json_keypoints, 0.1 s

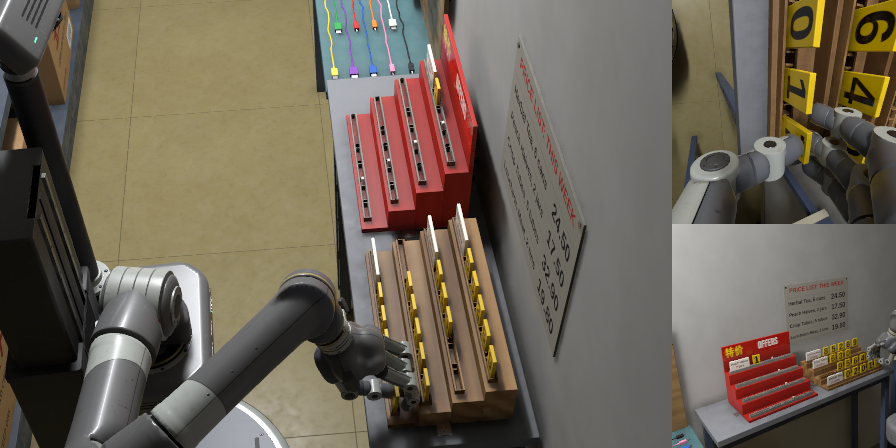R 450 -191 53, 43 -2 -90, 90 -4 43, 0, tips 0 6 166, 30 31 178, 0 27 181, -30 31 178. Camera 291 -1091 1448, 7 68 -73, 99 -12 -2
{"arm": {"points": [398.6, -188.5, 161.1, 441.5, -190.5, 48.6, 459.5, -191.2, 57.2], "thumb": [0.0, 5.6, 166.1], "index": [30.3, 31.2, 178.1], "middle": [0.0, 27.2, 181.2], "ring": [-30.3, 31.2, 178.1]}}

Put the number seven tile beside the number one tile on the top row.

{"arm": {"points": [398.7, -188.7, 174.0, 441.5, -190.6, 61.5, 459.5, -191.3, 70.1], "thumb": [0.0, 7.1, 164.8], "index": [30.3, 30.9, 178.0], "middle": [0.0, 23.1, 180.4], "ring": [-30.3, 30.9, 178.0]}}
